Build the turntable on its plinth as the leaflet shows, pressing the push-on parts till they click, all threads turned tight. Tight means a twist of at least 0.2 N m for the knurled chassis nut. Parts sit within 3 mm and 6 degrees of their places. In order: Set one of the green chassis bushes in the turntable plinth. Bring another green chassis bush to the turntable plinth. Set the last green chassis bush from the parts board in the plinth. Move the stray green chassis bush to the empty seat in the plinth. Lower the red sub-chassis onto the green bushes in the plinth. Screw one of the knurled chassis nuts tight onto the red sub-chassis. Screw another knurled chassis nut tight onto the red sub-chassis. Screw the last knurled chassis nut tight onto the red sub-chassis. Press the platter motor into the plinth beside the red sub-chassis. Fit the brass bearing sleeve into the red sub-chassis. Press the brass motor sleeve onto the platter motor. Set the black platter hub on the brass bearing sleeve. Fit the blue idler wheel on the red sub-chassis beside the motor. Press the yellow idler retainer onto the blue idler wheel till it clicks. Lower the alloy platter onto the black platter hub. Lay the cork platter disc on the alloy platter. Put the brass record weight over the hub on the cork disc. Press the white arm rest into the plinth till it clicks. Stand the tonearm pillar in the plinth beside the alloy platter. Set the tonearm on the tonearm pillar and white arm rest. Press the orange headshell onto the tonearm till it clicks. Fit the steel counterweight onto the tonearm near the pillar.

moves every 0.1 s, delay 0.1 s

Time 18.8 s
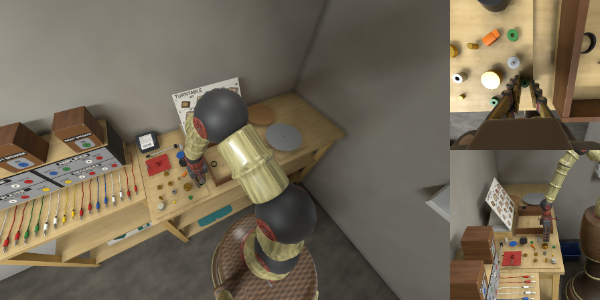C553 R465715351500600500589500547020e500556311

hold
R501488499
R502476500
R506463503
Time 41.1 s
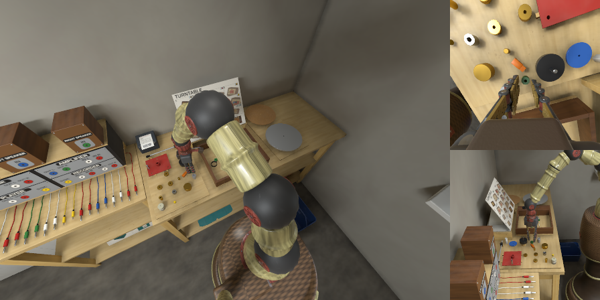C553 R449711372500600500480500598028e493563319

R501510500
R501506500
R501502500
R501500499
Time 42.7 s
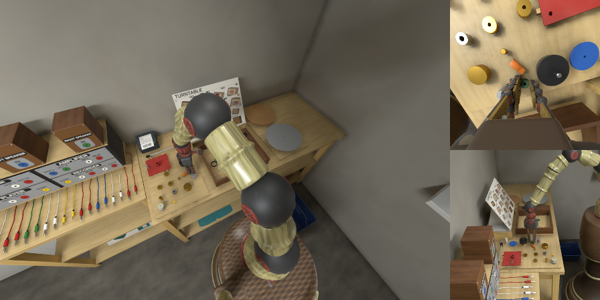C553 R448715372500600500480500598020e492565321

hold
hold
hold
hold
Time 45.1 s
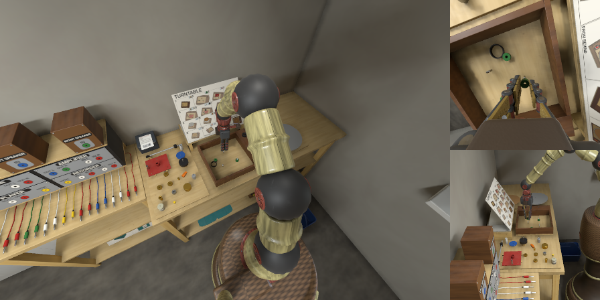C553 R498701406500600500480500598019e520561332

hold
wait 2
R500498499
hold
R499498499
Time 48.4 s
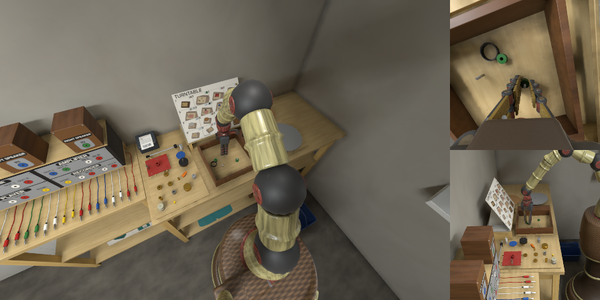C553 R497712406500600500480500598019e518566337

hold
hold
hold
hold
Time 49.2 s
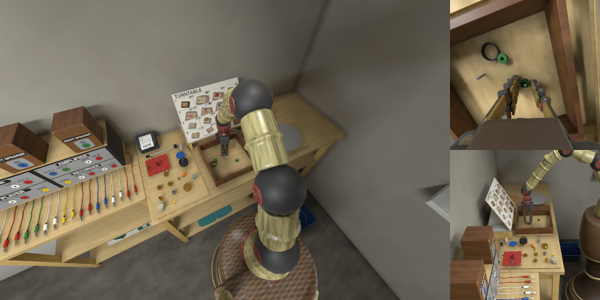C554 R497711405500600500480500598031e518565336

R501489498
R501492499
hold
hold
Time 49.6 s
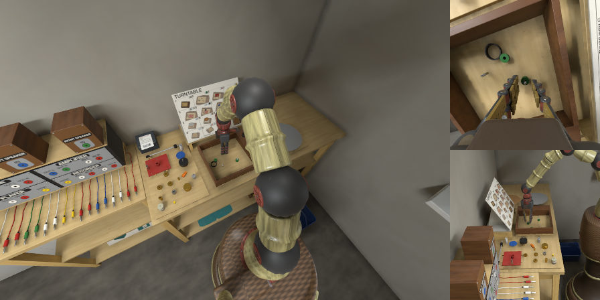C553 R497708405500600500480500598031e518564335

hold
R498488497500500500497
R496479495500502500500
R495481493500512500500
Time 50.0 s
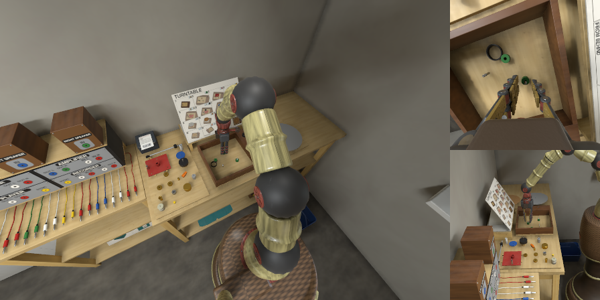C554 R496704404500600500481500598031e519561332

R496490492500524500500
R496495494500531500500
R496496496500533500500
R496497495500533500500
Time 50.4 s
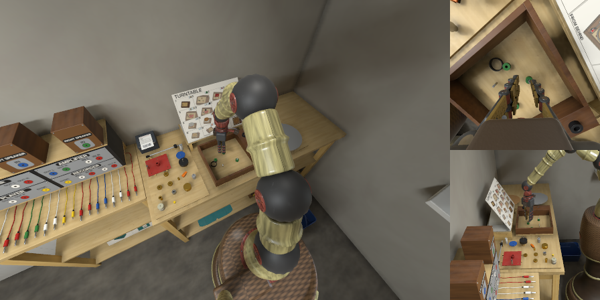C553 R494701402500600500523500597027e518559330

R497497494500533500500
R497497493500533500500
R496497493500533500500
R495498493500533500500
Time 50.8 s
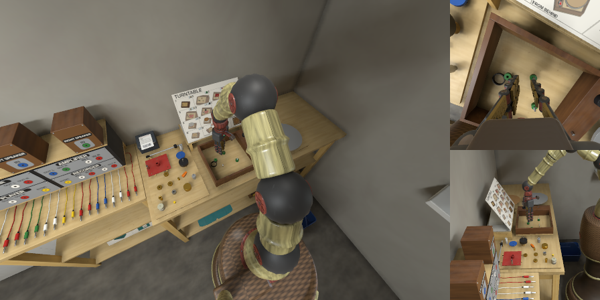C553 R493701400500600500567500574027e517558328

R495499493500533500500
R495499493500533500500
R496499493500533500500
R496499493500533500500
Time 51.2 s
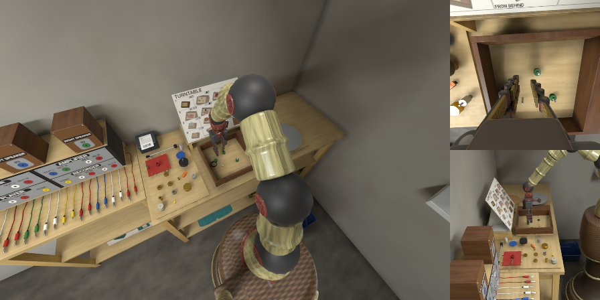C553 R490701397500600500594500533028e516558327

R496499493500533501500
R496499494500533501500
R497500495500533500500
R497500495500533500500
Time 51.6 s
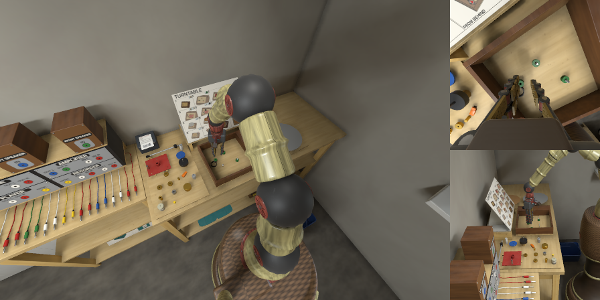C553 R488701395500600500599500483028e515557326

R497500495500532500500
R496501494500529500500
R496504493500524500500
R497508494500514500500
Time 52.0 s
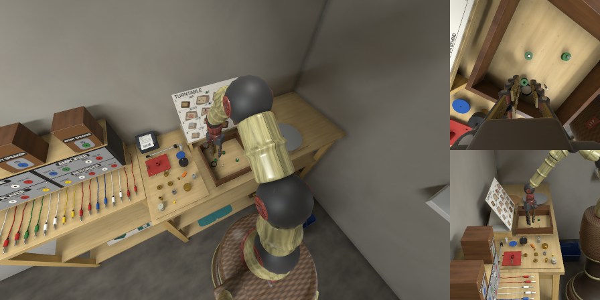C553 R486703392500600500582500443028e514557325

R497511495
R499509497
R500505498
R501502499
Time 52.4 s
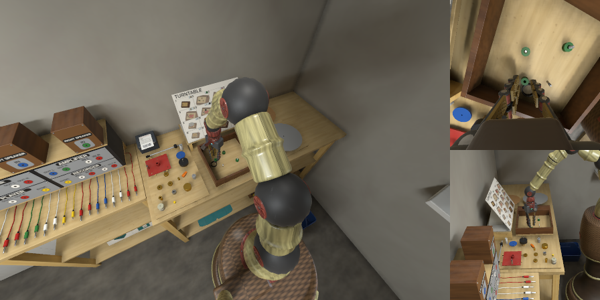C553 R485707391500600500580500440027e513559327

hold
hold
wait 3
R502499500
hold
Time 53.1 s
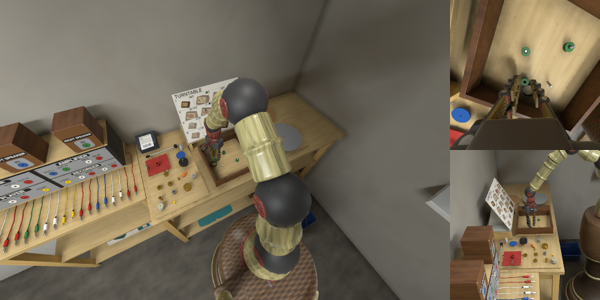C553 R485707391500600500580500440028e513560327

hold
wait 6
R501504500
R500510500
R500510499
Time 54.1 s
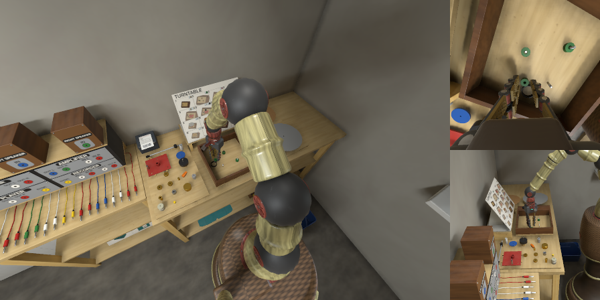C553 R485709392500600500580500440027e512561329

R500506499
R501503499
hold
hold
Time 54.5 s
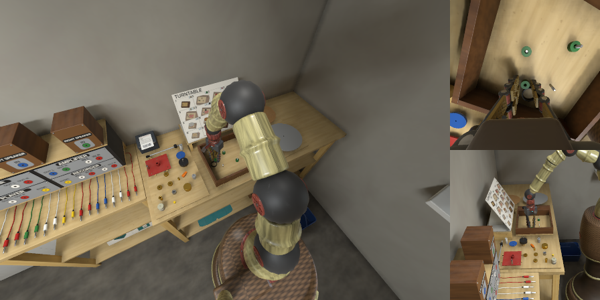C553 R485712391500600500580500440027e512563329

hold
R501499499500500501473
hold
hold
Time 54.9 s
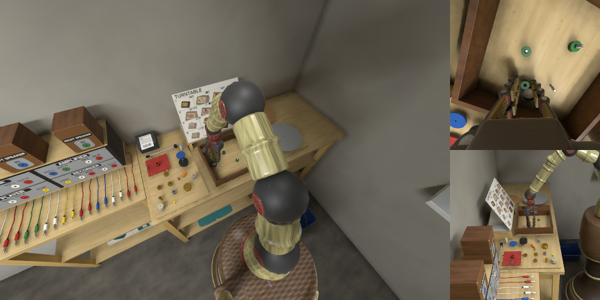C553 R485713391500600500580500440027e512563329

hold
hold
hold
hold
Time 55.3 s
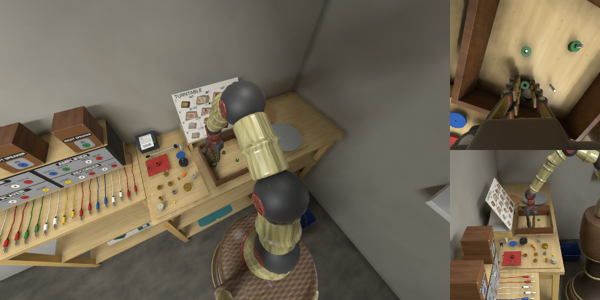C553 R485712391499600500580500440021e512563329

hold
hold
hold
hold
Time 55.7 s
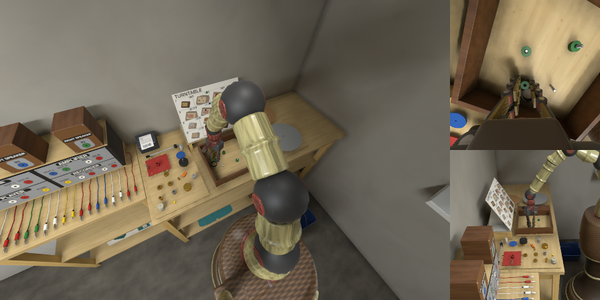C553 R485712391499600500580500440020e512563329

hold
R502488499
R505478496
R514469488
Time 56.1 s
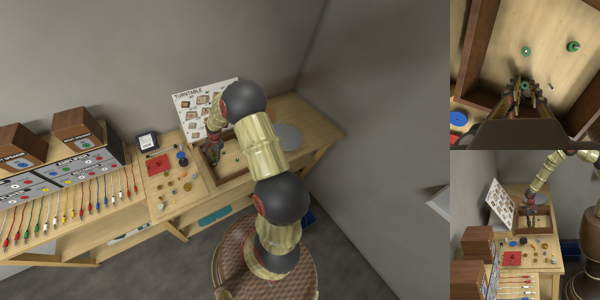C554 R486708391499600501580501440020e513560326

R523467480
R527473478
R525484479
R516499486
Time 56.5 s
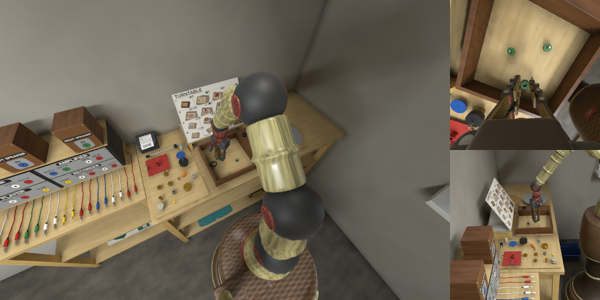C553 R495698383499600501580502440020e520550317

R507508495
R502509499499500499500
R500504499
R501501498
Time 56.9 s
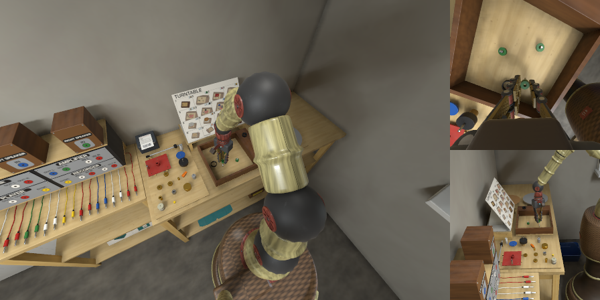C553 R497701381500600500580500440020e520551317

hold
R501499499
hold
hold
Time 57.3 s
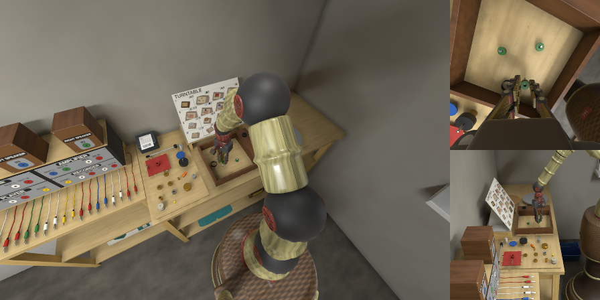C553 R497701381500600500580500440020e520552318

hold
hold
hold
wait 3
R501503498
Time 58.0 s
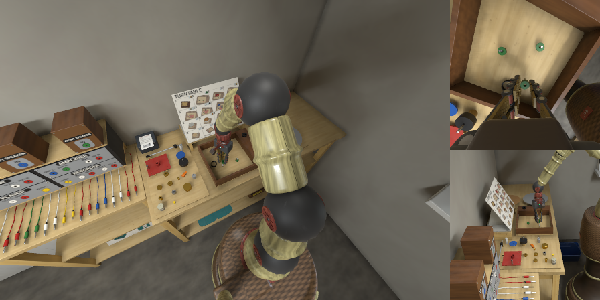C553 R497701381500600500580500440020e520552318

R500508497
R500509497
R500506499
R501504499
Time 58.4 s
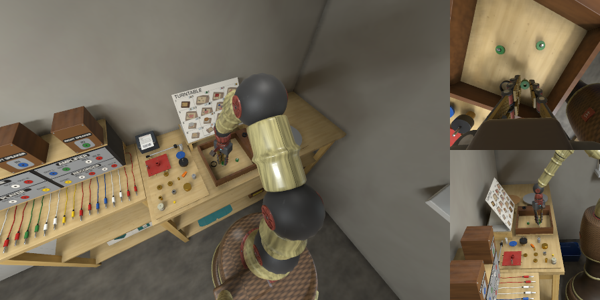C553 R497705380500600500580500440020e519554320

R501503499
hold
hold
hold
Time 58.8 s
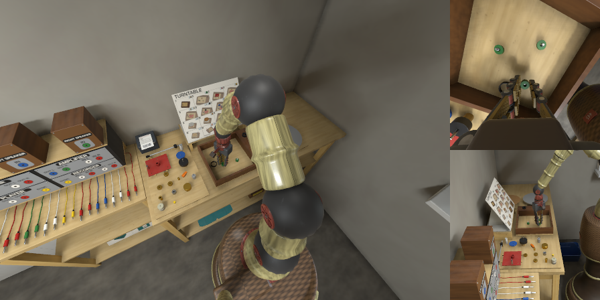C553 R497706380500600500580500440020e519554320

R501503499
R501508499
R501511500
R501511499
R501508499
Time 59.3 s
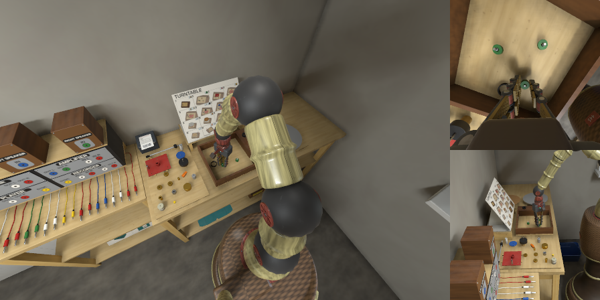C553 R497710381500600500580500440020e518557323

R501505499
hold
hold
hold
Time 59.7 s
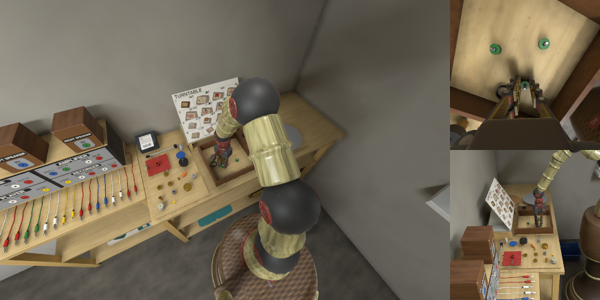C553 R497713380500600500580500440020e518558324

hold
R501500500500500500511
hold
hold
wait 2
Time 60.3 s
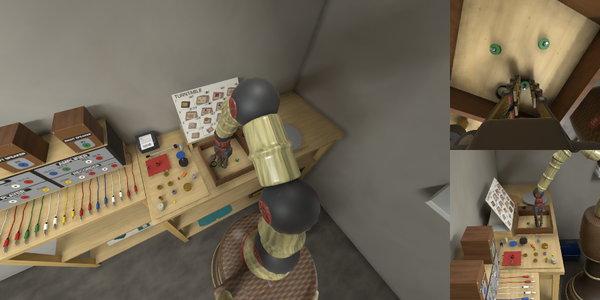C553 R497713381500600500580500440022e518558324

R501499499
hold
hold
R501497499
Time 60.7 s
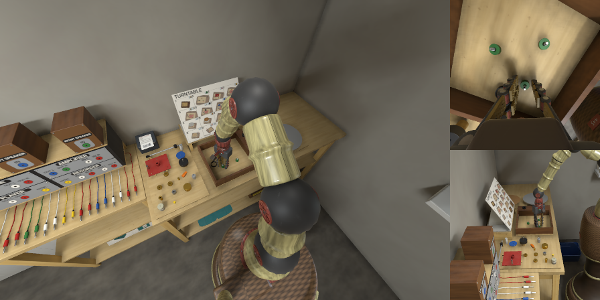C553 R497713380500600500580500440031e518558324

R501493500
R501489500
R501487499
R501488499
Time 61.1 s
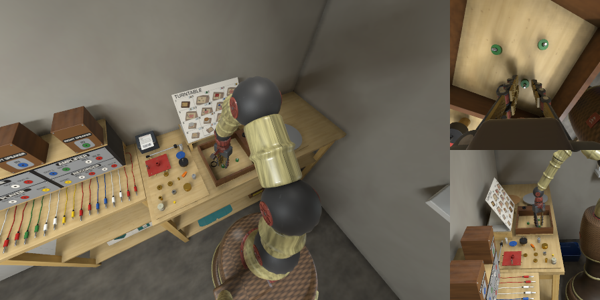C553 R497709380500600500580500440031e518556322

hold
hold
hold
hold
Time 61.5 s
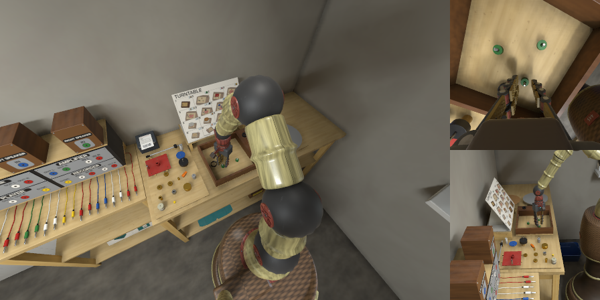C553 R497708380500600500580500440031e519555321

R498488499500500500507
R493477499
R479472500500498500500
R464475501500495500500
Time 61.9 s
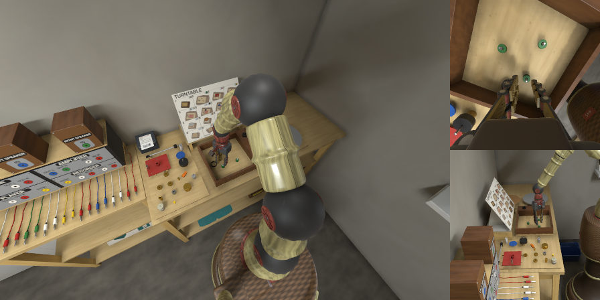C553 R492701380500600500581500441031e517552317

R453482502500492500500
R450490501500491500500
R449494501500491501500
R449496501500492501500
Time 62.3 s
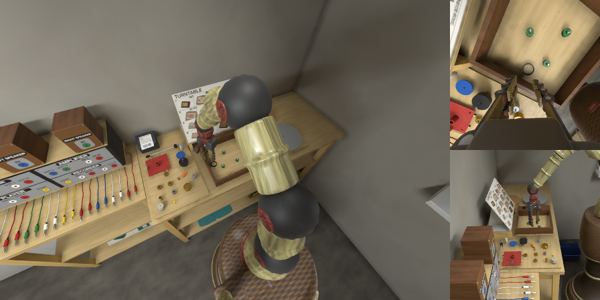C553 R471696381501600500588499452038e509553316

R449496501500492501500
R450496501500492501500
R450496501500492501500
R449496502500492501500
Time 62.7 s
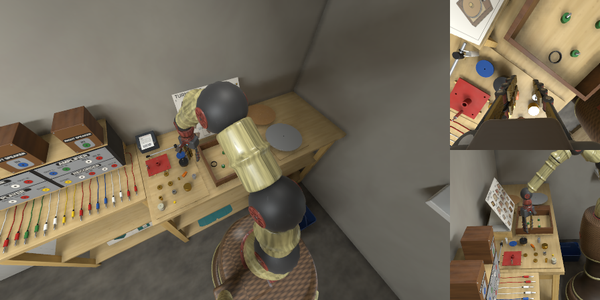C553 R449694381501600500593499463038e497557318

R449497502500492501500
R450497501500492501500
R450496501500492501500
R450496501500492502500
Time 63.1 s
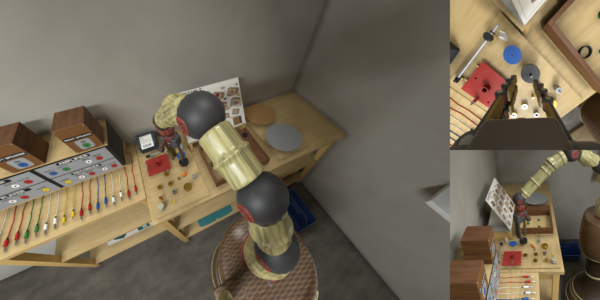C553 R426694382501600500597499474038e486564319

R449497501500492502500
R450498501500491501500
R454502501501492501500
R461506501501494501500
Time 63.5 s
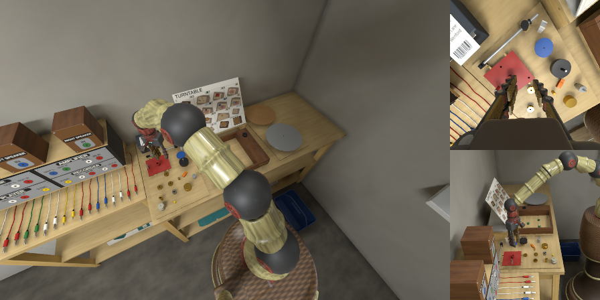C553 R404694382501600500599499487038e474574321

R475508500
R488508500500499501500
R498506500
R501503500
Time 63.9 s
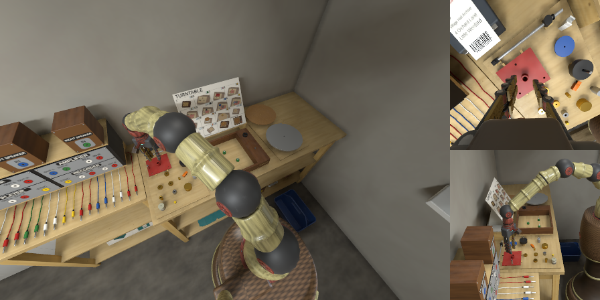C553 R397698382501600500599499490038e470581322

R502502499
hold
hold
hold
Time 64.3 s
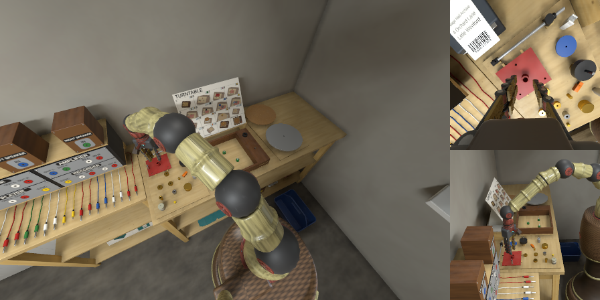C553 R396699382500600500599500489038e469581322

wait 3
R502498499
hold
R502498500
R502498500
hold
R502499499
R502507498
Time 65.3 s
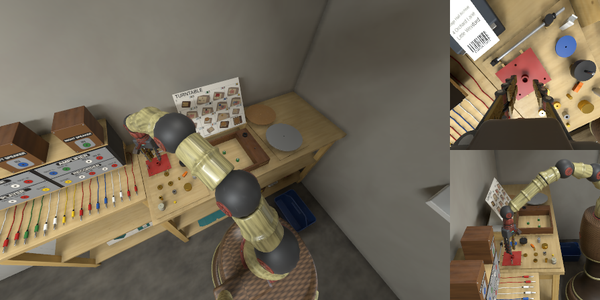C553 R397699382500600500599500489038e469581322

R502516497
R501522497
R501522498
R502517498
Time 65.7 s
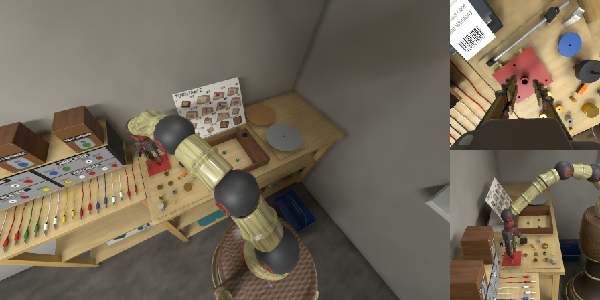C553 R397707382500600500599500489038e467586324

R502509498
R502503499
hold
hold
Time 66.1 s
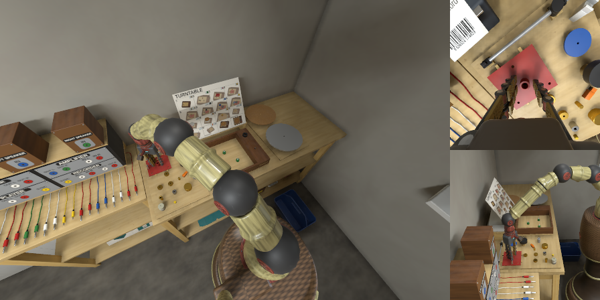C553 R397712381500600500599500489038e467587324

R501498500
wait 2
R501498499500499501476
hold
R502498499500500500500
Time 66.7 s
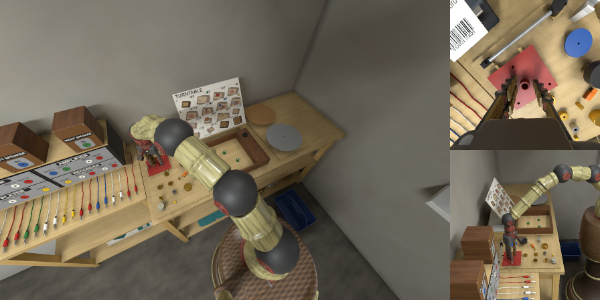C553 R397712381499600500600501490038e467587324

hold
hold
hold
hold
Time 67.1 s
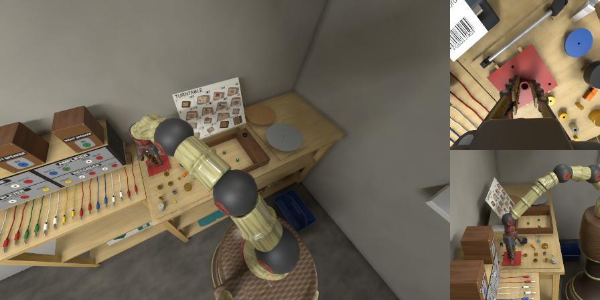C553 R397712381500600500600500490023e467587324

hold
hold
hold
hold
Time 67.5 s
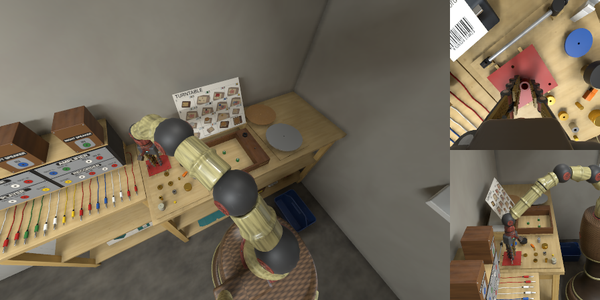C553 R397712381500600500599500490022e467587324

hold
R502487500
R505475499
R514462499
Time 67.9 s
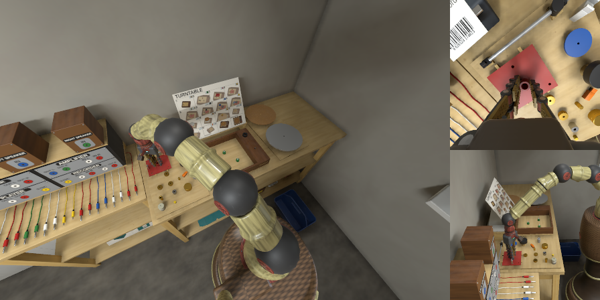C553 R397709381500600500600500490022e469584323

R526458498
R539465498
R548477498
R553489498
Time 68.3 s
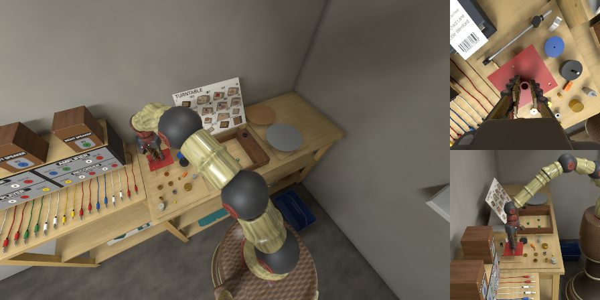C553 R410695381499600500599501490022e480569320

R553494498
R554499497
R554498498
R554498499
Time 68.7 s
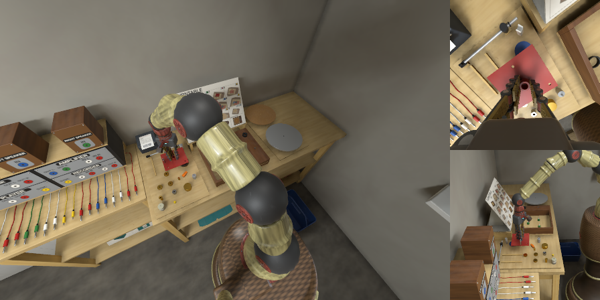C553 R432693381499600500599501490022e492560318

R554498500
R554498503
R554498505
R553498508
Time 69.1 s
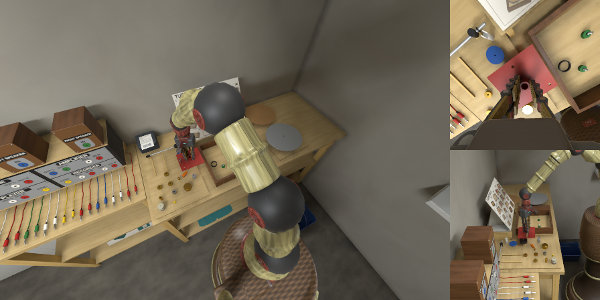C553 R455693382499600500599501490022e503555317

R553498510
R553498512
R552498513
R552499514
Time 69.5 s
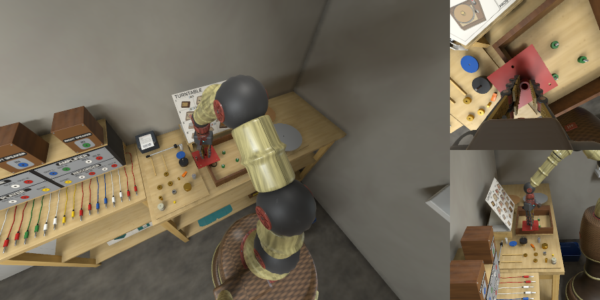C553 R478693387499600500599501490022e514552318

R551500514
R547503513
R541506511
R527509507
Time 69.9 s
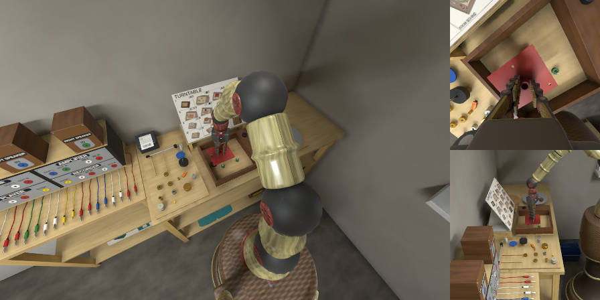C553 R498695393499600500599501490022e522553322

R513511504
R503509501
R500505499
R500501499
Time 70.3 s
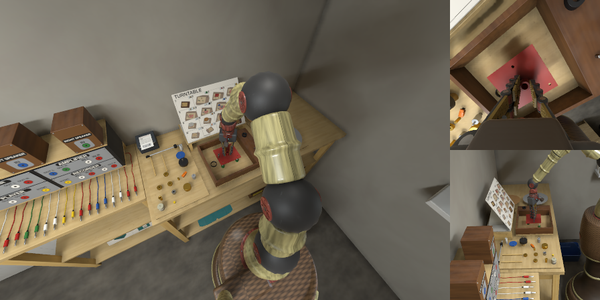C554 R503700394500600500600500490022e523555324

hold
hold
R500498499
hold
